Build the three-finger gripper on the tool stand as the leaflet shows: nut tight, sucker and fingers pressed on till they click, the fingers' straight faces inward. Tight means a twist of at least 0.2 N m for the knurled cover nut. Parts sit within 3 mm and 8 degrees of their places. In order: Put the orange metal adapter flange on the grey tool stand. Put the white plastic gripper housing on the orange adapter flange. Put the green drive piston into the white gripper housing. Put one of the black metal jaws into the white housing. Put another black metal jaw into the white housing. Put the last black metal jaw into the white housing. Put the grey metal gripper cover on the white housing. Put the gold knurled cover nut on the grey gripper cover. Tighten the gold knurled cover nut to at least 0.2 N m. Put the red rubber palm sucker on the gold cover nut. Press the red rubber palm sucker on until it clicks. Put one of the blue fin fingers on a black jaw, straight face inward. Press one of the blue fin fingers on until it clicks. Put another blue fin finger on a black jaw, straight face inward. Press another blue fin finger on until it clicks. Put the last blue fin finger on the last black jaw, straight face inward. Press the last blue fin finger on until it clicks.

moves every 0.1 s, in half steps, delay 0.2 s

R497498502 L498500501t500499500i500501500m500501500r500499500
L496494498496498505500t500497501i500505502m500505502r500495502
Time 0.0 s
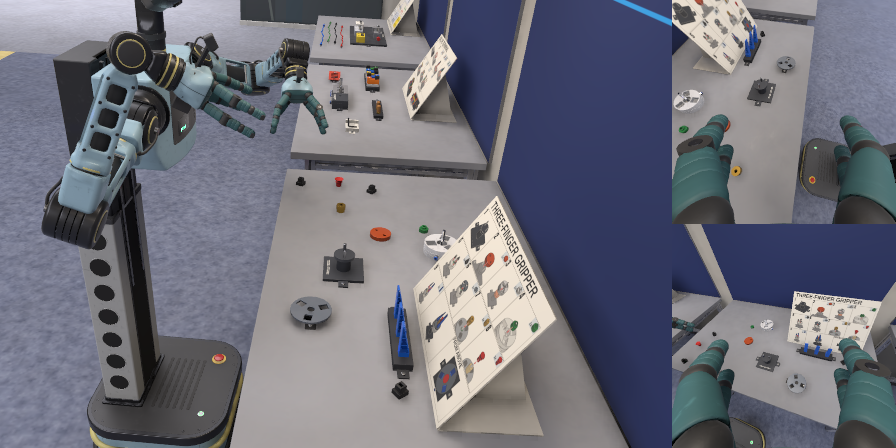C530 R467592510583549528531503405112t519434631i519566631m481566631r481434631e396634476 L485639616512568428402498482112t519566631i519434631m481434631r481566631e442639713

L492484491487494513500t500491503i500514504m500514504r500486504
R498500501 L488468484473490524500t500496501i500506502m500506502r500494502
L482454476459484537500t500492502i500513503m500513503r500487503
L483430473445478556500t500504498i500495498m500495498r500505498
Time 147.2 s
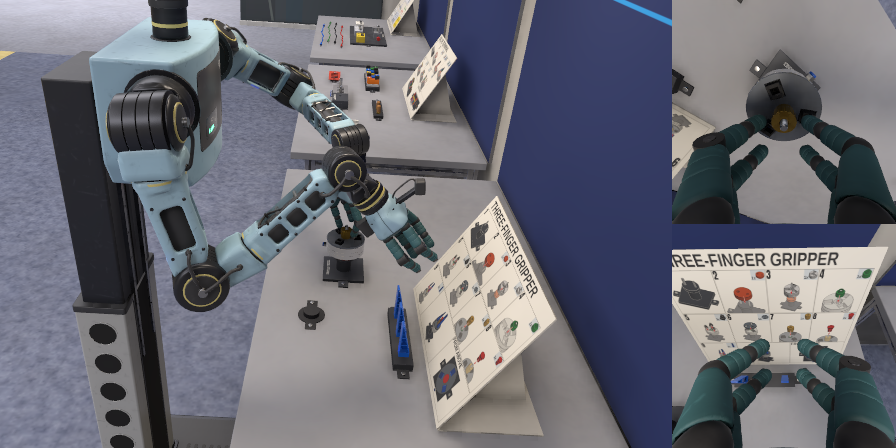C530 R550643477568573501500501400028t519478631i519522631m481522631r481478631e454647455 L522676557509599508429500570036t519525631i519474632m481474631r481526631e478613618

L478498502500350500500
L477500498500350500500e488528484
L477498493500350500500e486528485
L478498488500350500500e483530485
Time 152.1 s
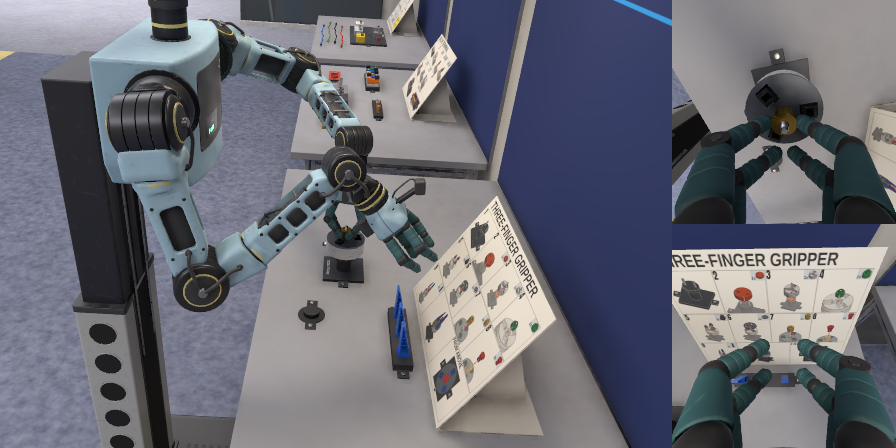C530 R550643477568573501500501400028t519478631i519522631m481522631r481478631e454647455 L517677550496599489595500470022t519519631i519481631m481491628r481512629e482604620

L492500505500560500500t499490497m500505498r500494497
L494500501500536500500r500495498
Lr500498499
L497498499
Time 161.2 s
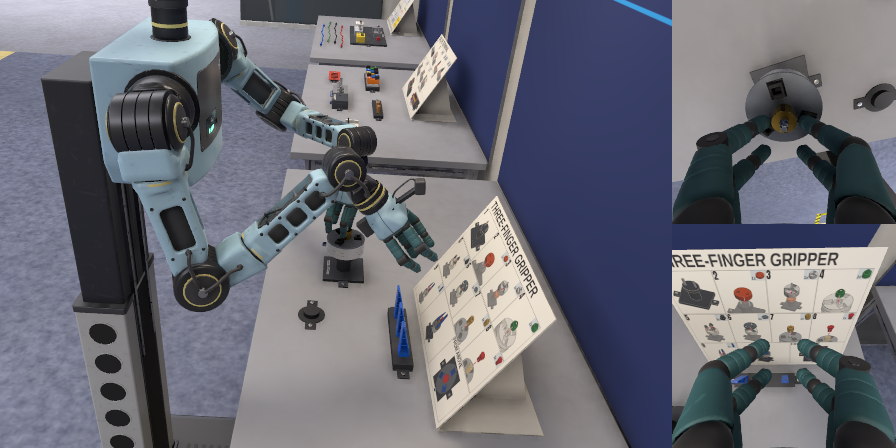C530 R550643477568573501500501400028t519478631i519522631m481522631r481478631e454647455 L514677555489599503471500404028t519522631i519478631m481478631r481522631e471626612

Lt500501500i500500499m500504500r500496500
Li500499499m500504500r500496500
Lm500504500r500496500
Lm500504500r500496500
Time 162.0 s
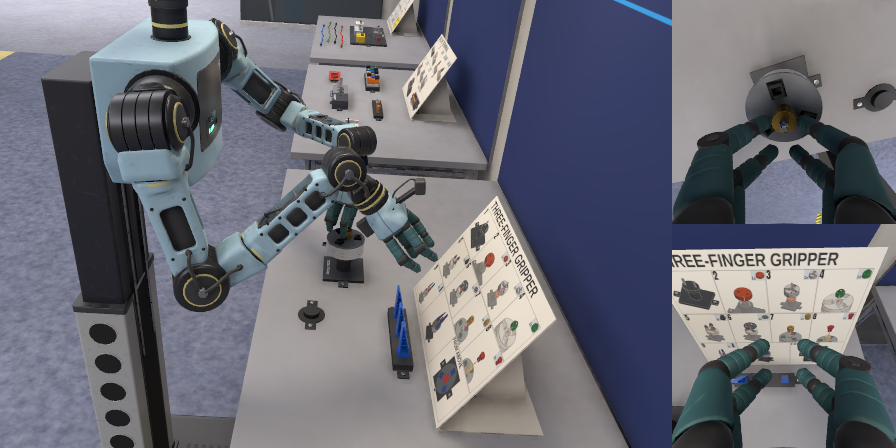C530 R550643477568573501500501400028t519478631i519522631m481522631r481478631e454647455 L514677555489599503471500404026t519521631i519479631m481487631r481513631e471626612

L503498508502558499500t500496500i500504500m500504500r500497500
L503498508502566499500t500501501i500500501m500503501r500497501e517480508
L503498508500568500500i500498501
L504500507500566500500m500503501r500497501
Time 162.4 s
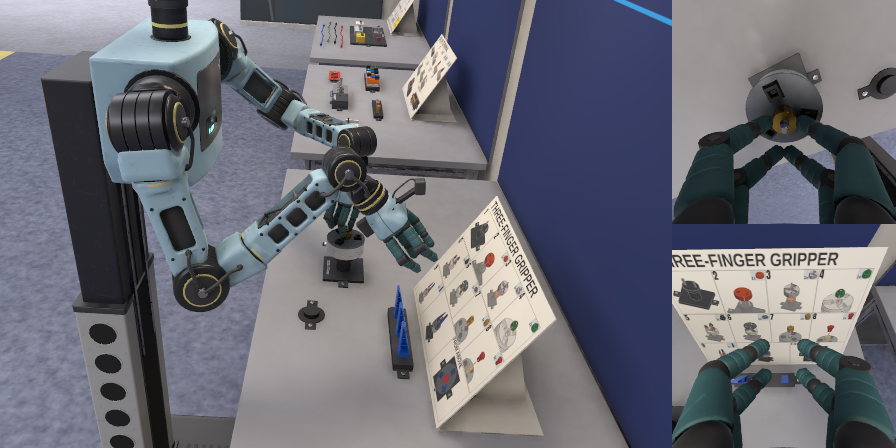C530 R550643477568573501500501400028t519478631i519522631m481522631r481478631e454647455 L515677556490599506453500412023t519520630i519481630m481493629r481507629e472625612

L506500506500566500500t500493498i500510497m500508496r500492496
L506498506500562500500t500483493i500525489m500521487r500479487
L502498503500544500500t500474488i500536480m500532476r500468476
L501498502500524500500t500475488i500536480m500533476r500468476
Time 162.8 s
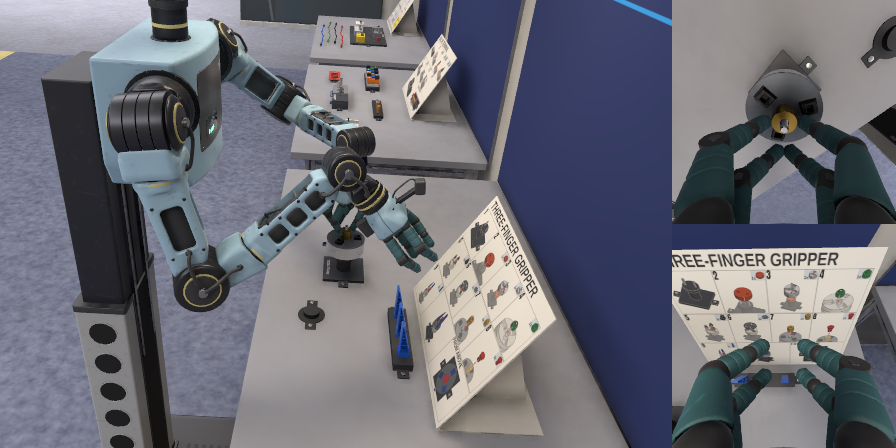C530 R550643477568573501500501400028t519478631i519522631m481522631r481478631e454647455 L516677558493599509423500437025t519521631i519480631m481494631r481507631e474622614

Li500536479m500532476
hold
hold
hold
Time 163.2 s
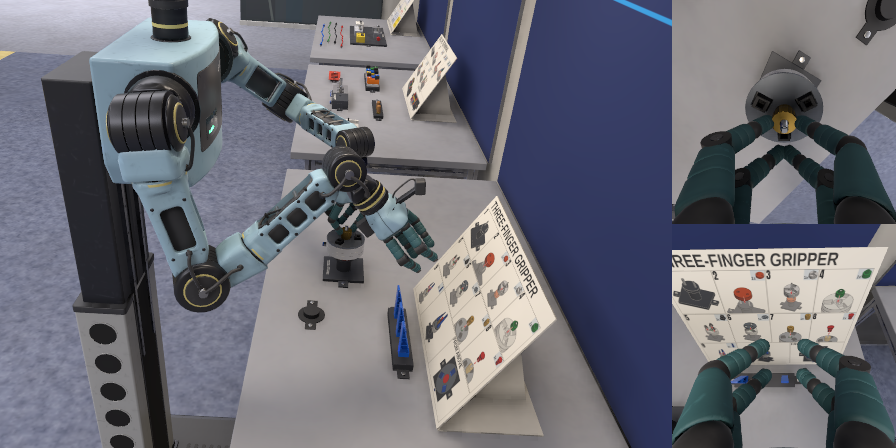C530 R550643477568573501500501400028t519478631i519522631m481522631r481478631e454648455 L516677558495599511412500453020t519518630i519482630m481495630r481505630e475621614

hold
L497496499
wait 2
L500496500500516500500
L503496501500534500500
L506496501500546500500
L506496501500550500500
L506496501500552500500
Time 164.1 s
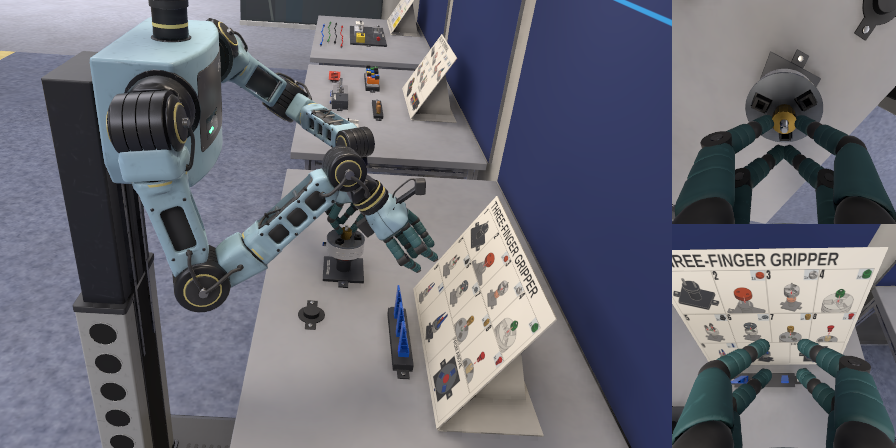C530 R550643477568573501500501400028t519478631i519522631m481522631r481478631e454648455 L517677558495599511408500460020t519518630i519482630m481495630r481505630e475621615

L506496501500548500500
L504496500500534500500
hold
hold
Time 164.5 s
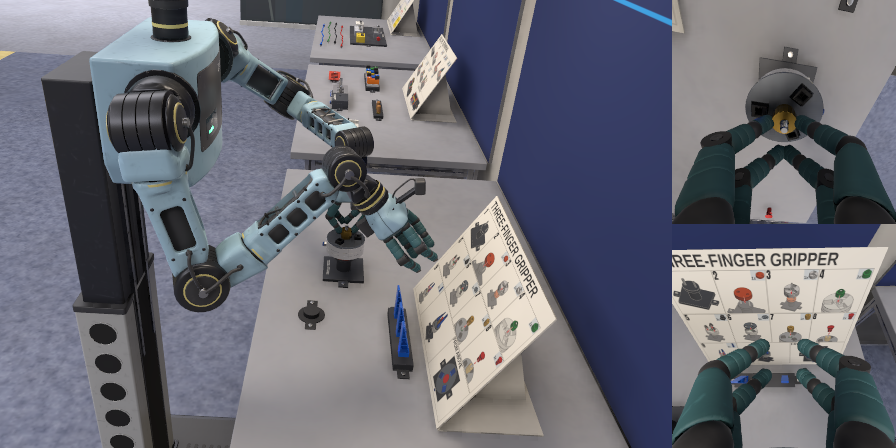C530 R550643477568573501500501400028t519478631i519522631m481522631r481478631e454647455 L518677559499599512401500489020t519518630i519482630m481495630r481505630e476619615

hold
hold
L500496500499518498500
L502496499499534498500
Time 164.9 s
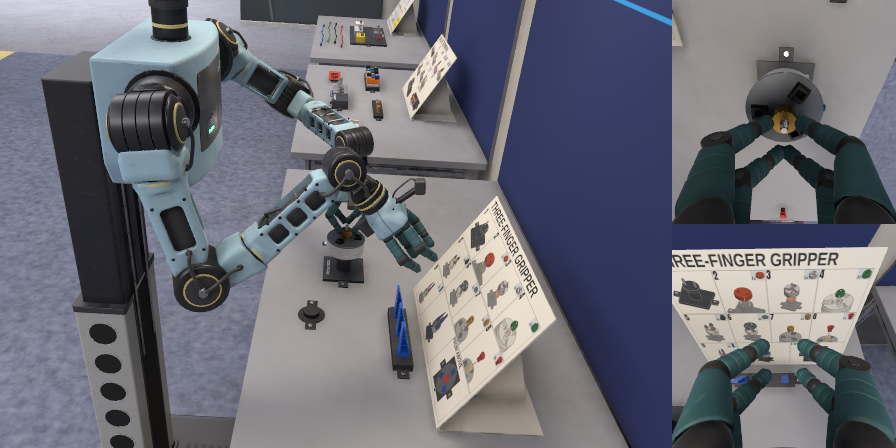C530 R550643477568573501500501400028t519478631i519522631m481522631r481478631e454647455 L519677559500599513400500496020t519518630i519482630m481495630r481505630e476619615

L504496500500548500500
L506496499500550500500
L505496497500552500500
L505496497500548500500e508484505
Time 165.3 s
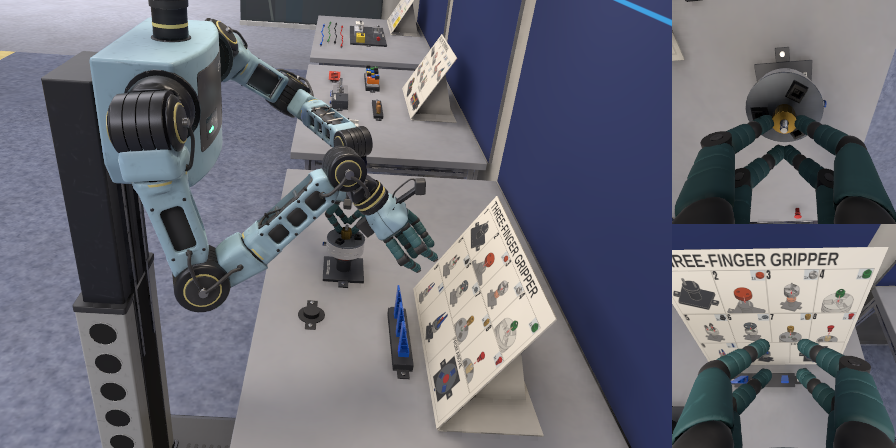C530 R550643477568573501500501400028t519478631i519522631m481522631r481478631e454648455 L519677559502599512401500512020t519518630i519482630m481495630r481505630e477618616

L503496498500534500500
L501496497500518500500
hold
hold
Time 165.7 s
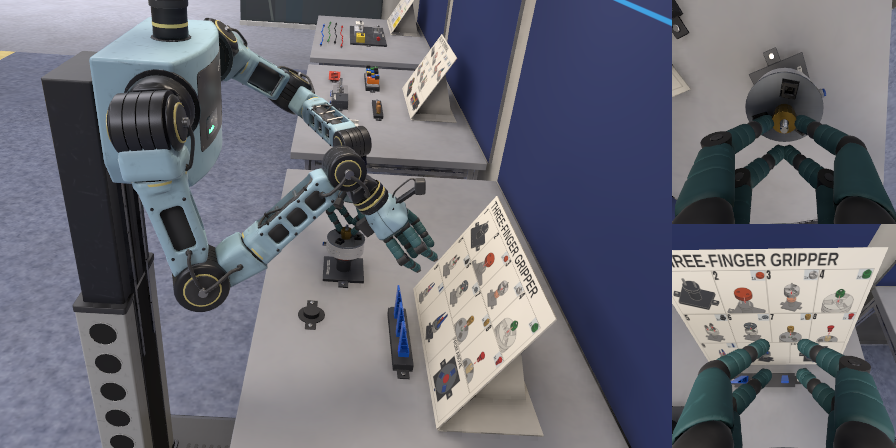C530 R550643477568573501500501400028t519478631i519522631m481522631r481478631e454647455 L521677558505599512408500538020t519518630i519482630m481495630r481505630e478616617

hold
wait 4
L500496496500520500500
L502496496500540500500
L504496495500556500500
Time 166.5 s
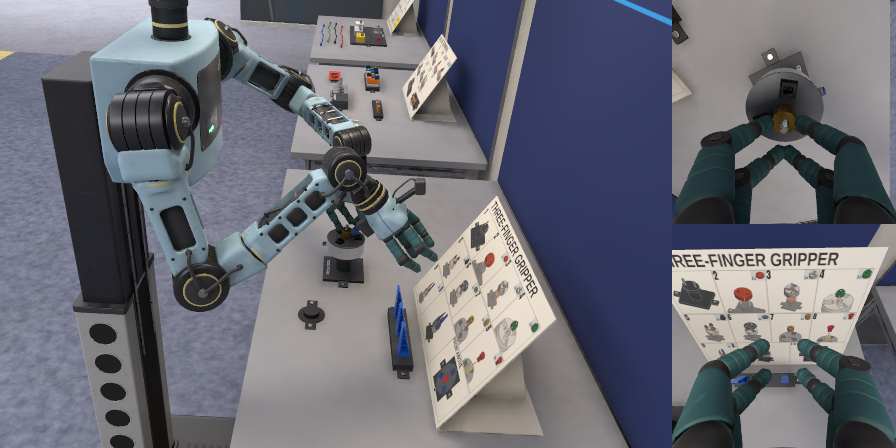C530 R550643477568573501500501400028t519478631i519522631m481522631r481478631e454647455 L521677558505599512408500540020t519518630i519482630m481495630r481505630e478615617

L503496493500556500500
L501496494500542500500
hold
Li501536478
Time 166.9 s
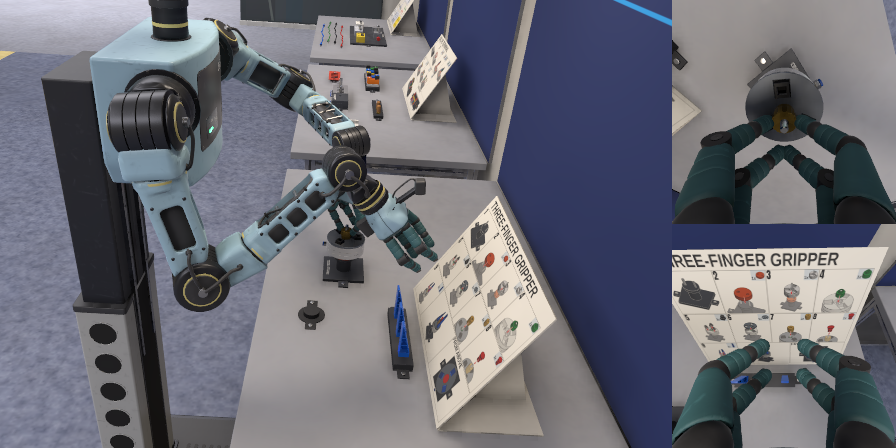C530 R550643477568573501500501400028t519478631i519522631m481522631r481478631e454647455 L522677558508599510422500562020t519518630i519482630m481495630r481505630e478614617

Li501536478
Li501536478
Li502536478
Li502536478
Li502536478
L499496498500506500500i502536478
L500496496500514500500i502536478
L500496496500516500500i502536478
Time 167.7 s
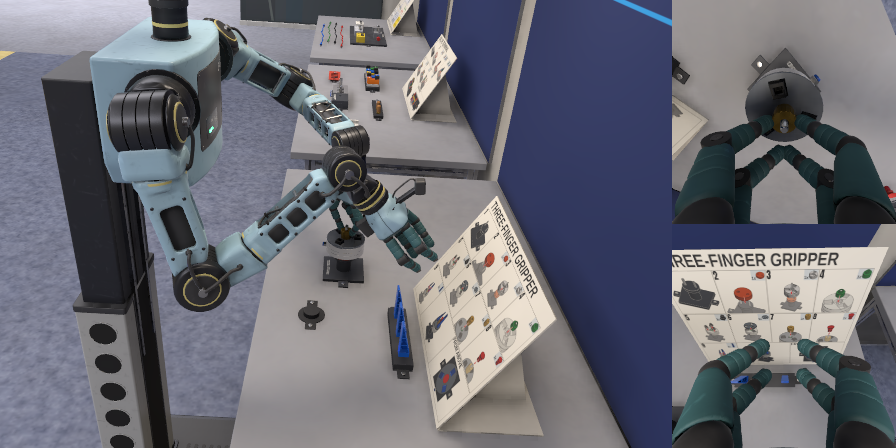C530 R550643477568573501500501400028t519478631i519522631m481522631r481478631e454647455 L522677557509599509428500569020t520518630i519482630m481495630r481505630e478614618

Li502536478
Li502536478
Li502536478
Li502536478
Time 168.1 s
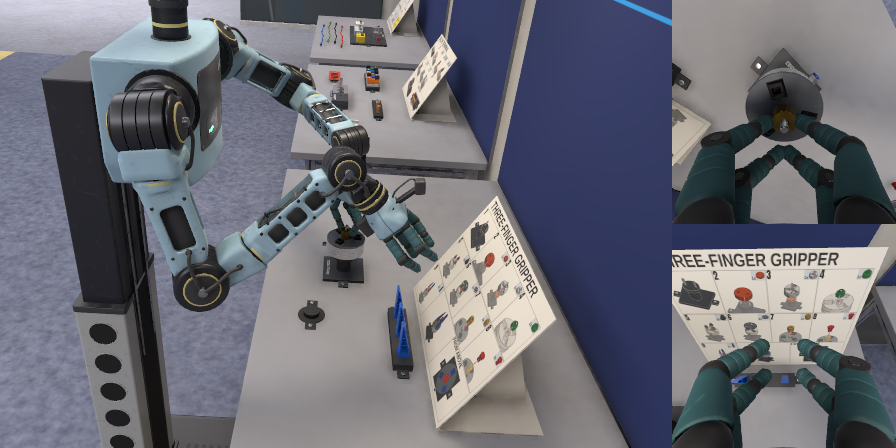C530 R550643477568573501500501400028t519478631i519522631m481522631r481478631e454647455 L522677557510599509432500574020t520518630i519482630m481495630r481505630e478613618

Li502536478
Li503536478
Li503536478
Lt499482493i502528486m500525484r500475484
Lt500494498i501510496m500509495r500491495
Lt500501500i500499500m500499500r500501500
L497496499t500503500i500497500m500497500r500503500
Lt500505500i500495500m500495500r500505500
Lt499511500i500488500m500481500r500518500
Lt499511500i500490500r500518500
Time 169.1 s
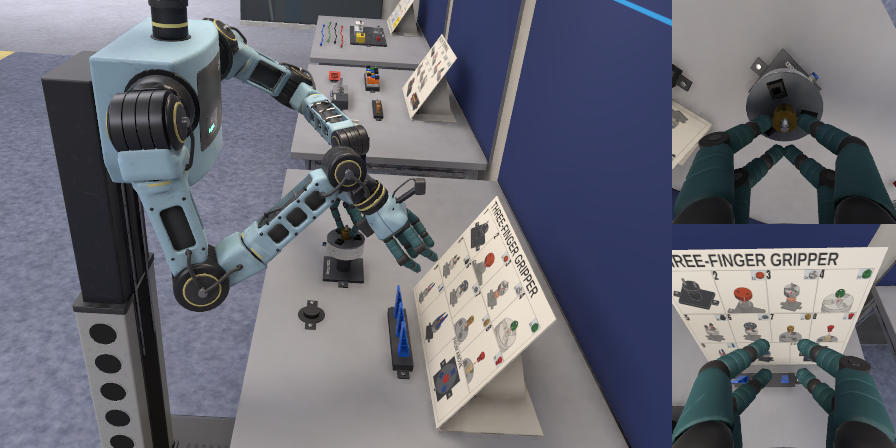C530 R550643477568573501500501400028t519478631i519522631m481522631r481478631e454647455 L522677557510599509433500574025t520521631i519480631m481493630r481508630e478613618

Lt499504500i500496500m500485500
Lt499498500m500492500r500508500
hold
hold
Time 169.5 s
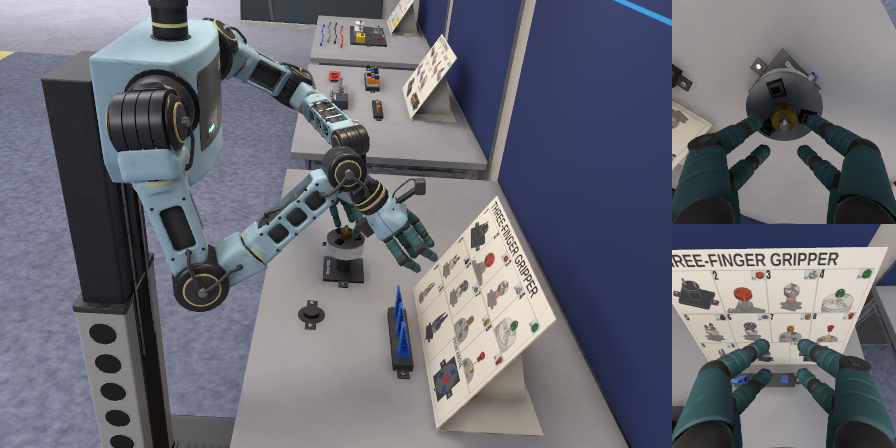C530 R550643477568573501500501400028t519478631i519522631m481522631r481478631e454647455 L522676557510599509433500574043t519530631i519471631m481476631r481524630e478613618

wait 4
L499500498
hold
hold
L497500499
hold
hold
Le496508498
Le484526493
Le473546486
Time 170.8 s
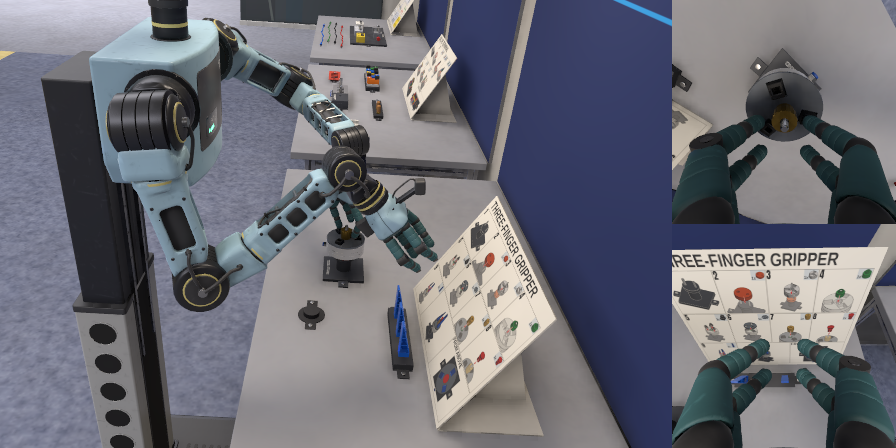C530 R550643477568573501500501400028t519478631i519522631m481522631r481478631e454647455 L522677557510599509433500574039t518527631i519472631m481473631r481526631e478613618

L497500499500500500500e467558481
Le464560476
L497492499
L497480499
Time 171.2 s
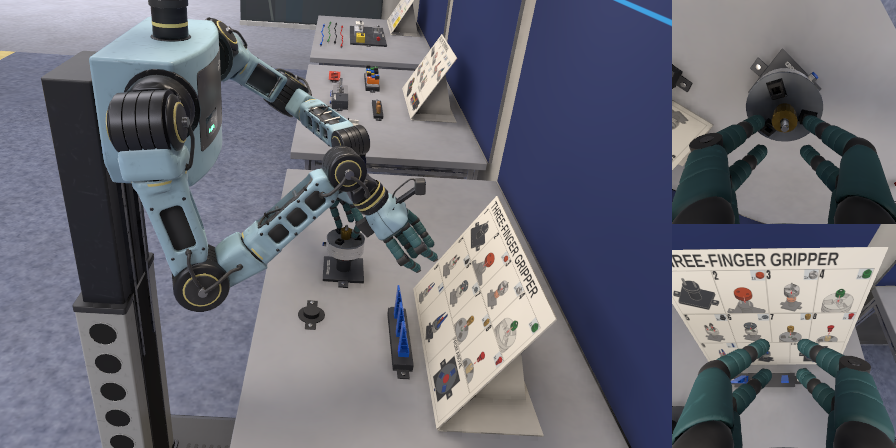C530 R550643477568573501500501400028t519478631i519522631m481522631r481478631e454647455 L522677557509599508433500575039t518527631i519472631m481473631r481526631e475619616

L498466501500498500500
L499458503500496500500
L501460509497486502500
L502470515494472506500
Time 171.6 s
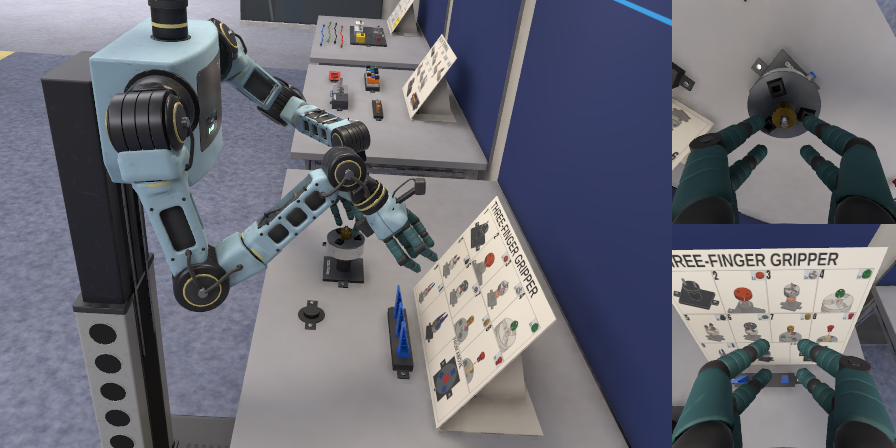C530 R550643477568573501500501400028t519478631i519522631m481522631r481478631e454647455 L522674557509599508433500574039t518527631i519472631m481473631r481526631e472624614

L503482527491456508500
L503492536487442510500
L506498543485434510500
L507502550484428508500
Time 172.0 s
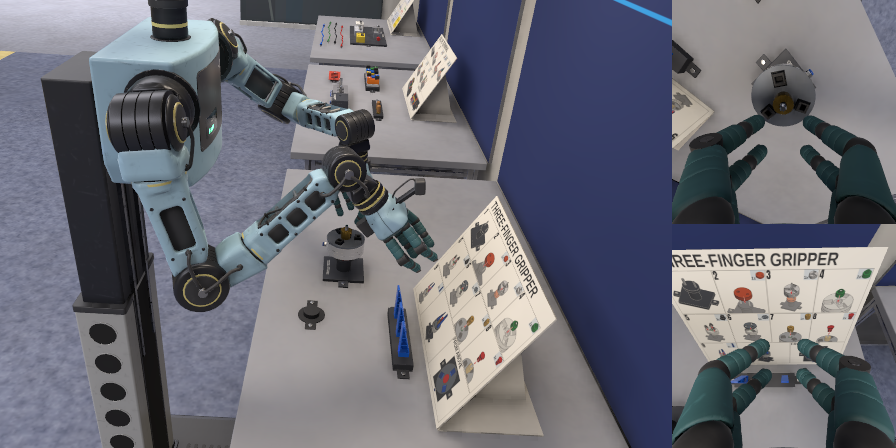C530 R550643477568573501500501400028t519478631i519522631m481522631r481478631e454647455 L523669560506600506424501565039t518527631i519472631m481473631r481526631e472623615

L507506557483426506500
L505508561482426504500
L504510566480426503500
L502512572479426501500
